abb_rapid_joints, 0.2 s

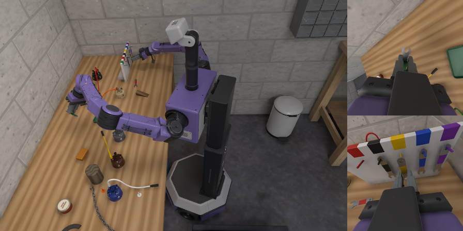R joints 76 68 91 67 -24 -28 -59, 702 -476 95, 85 32 -42, 36 -93 0, 14. L joints 128 31 54 81 -66 -90 48, 664 265 243, 46 37 -81, -26 -81 -52, 14. Torso joints 677. Base. Camera -263 893 1186, 29 -61 -74, -92 -38 -6
T_ROB_R: MoveAbsJ [75.7,68.2,90.9,66.5,-24.0,-27.8,-59.4], vmax, fine, tool0;
T_ROB_R: g_MoveTo 14.0;
T_ROB_L: MoveAbsJ [127.8,30.5,53.6,80.9,-65.6,-89.9,48.2], vmax, fine, tool0;
T_ROB_L: g_MoveTo 13.9;
Set_torso [676.9];
Set_base [0.0,0.0,0.0];

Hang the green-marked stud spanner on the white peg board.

T_ROB_R: MoveAbsJ [76.0,65.6,90.7,63.7,-23.7,-28.0,-59.7], vmax, fine, tool0;
T_ROB_R: g_MoveTo 9.1;
T_ROB_L: MoveAbsJ [127.8,30.5,53.6,80.8,-65.5,-90.0,48.1], vmax, fine, tool0;
T_ROB_L: g_MoveTo 9.0;
Set_base [-0.3,0.0,0.0];
